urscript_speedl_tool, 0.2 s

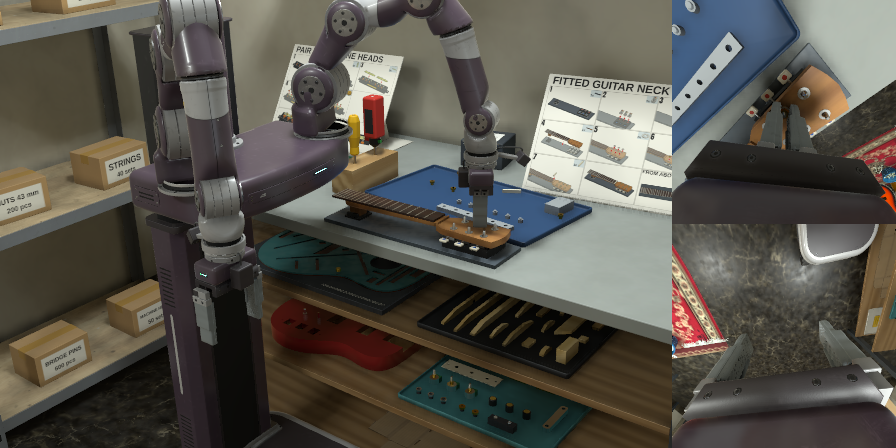R -203 681 1225, 0 100 0, 64 0 77, 94. L 273 702 1666, 0 100 1, -12 1 -99, 12. Base. Camera 767, -2 39 92, 100 5 0

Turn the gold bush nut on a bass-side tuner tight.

speedl(in_tool([0.000, 0.000, 0.000, 0.00, 0.00, 0.00]), a=5) # right
rq_move(0) # right
speedl(in_tool([0.000, 0.000, 0.000, 0.00, 0.00, 0.04]), a=5) # left
rq_move(235) # left
set_base([0.000, 0.000, 0.00])
